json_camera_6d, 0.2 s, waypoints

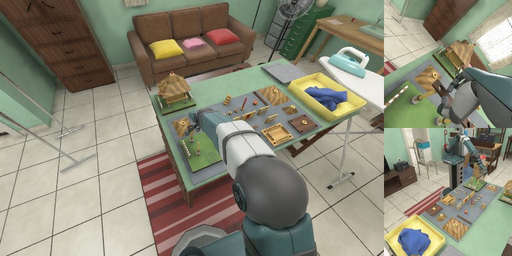R 21 -9 784, 13 53 84, -38 -76 54, 7, tips 20 32 107, 18 62 108, 6 45 63. Base. Head 72 54. Camera 803, 0 -58 -81
{"arm": {"position": [0.021, -0.009, 0.784], "rotation": [-0.917, 0.384, -0.106, -0.378, -0.755, 0.535], "gripper": 0.007, "thumb": [0.020, 0.032, 0.107], "index": [0.018, 0.062, 0.108], "middle": [0.006, 0.045, 0.063]}, "base": [0.000, 0.000, 0.000], "head": [1.248, 0.949]}

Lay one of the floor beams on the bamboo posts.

{"arm": {"position": [0.021, -0.010, 0.784], "rotation": [-0.914, 0.393, -0.104, -0.382, -0.744, 0.549], "gripper": 0.000, "thumb": [0.020, 0.041, 0.102], "index": [0.020, 0.053, 0.103], "middle": [0.006, 0.045, 0.063]}, "base": [0.000, 0.000, -0.001], "head": [1.247, 0.949]}
